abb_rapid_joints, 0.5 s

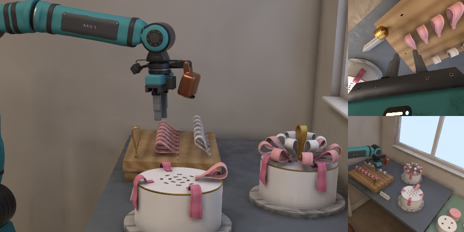R joints 31 -4 102 -1 79 8, 542 -295 187, 4 -4 -100, 63 78 0, 33. Base. Camera 39 -1865 521, 32 93 -20, 95 -32 3
MoveAbsJ [31.3,-4.3,101.5,-0.6,79.5,7.7], vmax, fine, tool0;
g_MoveTo 33.1;
Set_base [0.0,0.0,0.0];

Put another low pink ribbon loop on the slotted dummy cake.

MoveAbsJ [30.4,-4.6,107.5,0.4,73.8,-10.9], vmax, fine, tool0;
Set_base [0.1,0.0,0.0];
